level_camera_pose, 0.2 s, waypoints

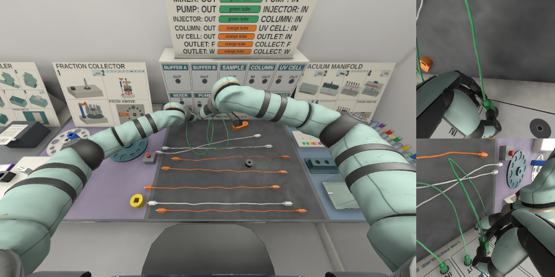R 19 374 426, 29 64 71, -91 41 0, 3, tips 14 27 91, 15 49 91, 6 38 52. L -96 469 546, -20 28 94, -75 -66 3, 10, tips 15 -23 90, 15 -55 92, 5 -37 62. Base. Head 0 46. Camera 1391, 0 78 62, 100 0 0
R505594357529564571409541500003t500500500i500500500m500500500 L476617386480528594425434503010t500500500i500500500m500500500 B500500500 E500500

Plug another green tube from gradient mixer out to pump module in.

R505594357529564571409541500000t501507496i501493497 L476618384484530594413451501010m500501500
